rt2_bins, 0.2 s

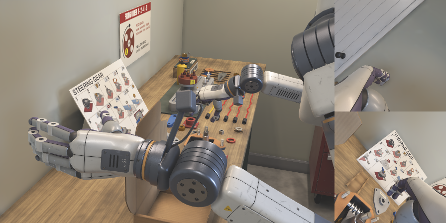R 507 -261 176, 32 -16 -94, 92 29 26, 60, tips 15 10 124, 23 85 125, 6 85 125, -10 40 66, -21 39 59. L 399 466 458, 91 -40 3, -40 -91 -9, 96, tips 15 12 123, 21 -106 124, 4 -106 125, -13 -107 122, -28 -104 102. Base. Camera -20 886 725, 46 -79 -39, -86 -51 2

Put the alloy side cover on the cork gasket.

0 151 121 127 145 107 119 116 128 131 128 128 127 128 128 126 128 128 127 126 128 127 126 128 128 128 128 128 128 0 128 128 128 128 128 128 128 128 128 128 128 128 128 128 128 128 128 128
